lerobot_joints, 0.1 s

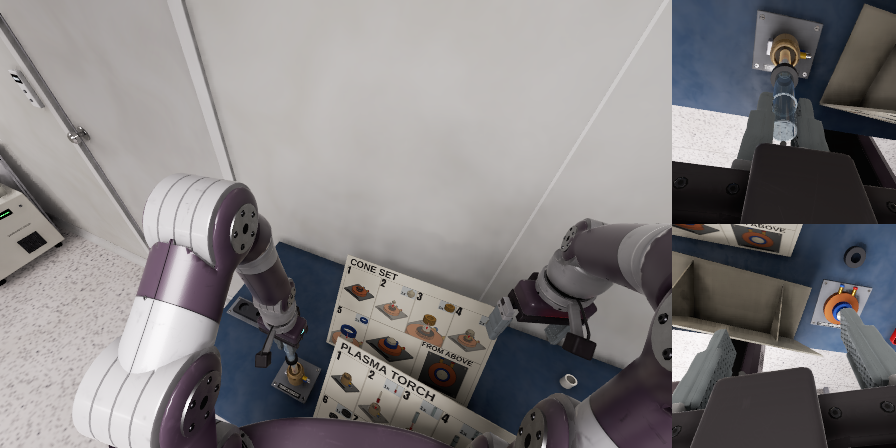R joints 26 2 -5 132 0 51 -26, 296 -305 407, 0 0 -100, 0 -100 0, 94. L joints -10 15 28 126 0 10 -10, 319 144 218, 1 0 -100, -35 -94 0, 20. Torso joints 883. Base. Camera 23 6 913, 72 6 -70, 8 -100 0
{"right_j1.pos": 26.1, "right_j2.pos": 1.8, "right_j3.pos": -4.9, "right_j4.pos": 132.5, "right_j5.pos": 0.0, "right_j6.pos": 50.6, "right_j7.pos": -26.1, "right_grip.pos": 100, "left_j1.pos": -9.8, "left_j2.pos": 15.3, "left_j3.pos": 27.9, "left_j4.pos": 126.2, "left_j5.pos": -0.4, "left_j6.pos": 10.1, "left_j7.pos": -10.3, "left_grip.pos": 21, "t1.pos": 883.1, "forward.pos": 0.0, "left.pos": 0.0, "turn_left.pos": 0.0}

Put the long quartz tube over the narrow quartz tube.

{"right_j1.pos": 26.1, "right_j2.pos": 1.8, "right_j3.pos": -4.9, "right_j4.pos": 132.5, "right_j5.pos": 0.0, "right_j6.pos": 50.6, "right_j7.pos": -26.1, "right_grip.pos": 100, "left_j1.pos": -9.9, "left_j2.pos": 15.7, "left_j3.pos": 28.2, "left_j4.pos": 126.1, "left_j5.pos": -0.5, "left_j6.pos": 9.6, "left_j7.pos": -10.0, "left_grip.pos": 0, "t1.pos": 883.1, "forward.pos": 0.2, "left.pos": -0.1, "turn_left.pos": 0.0}
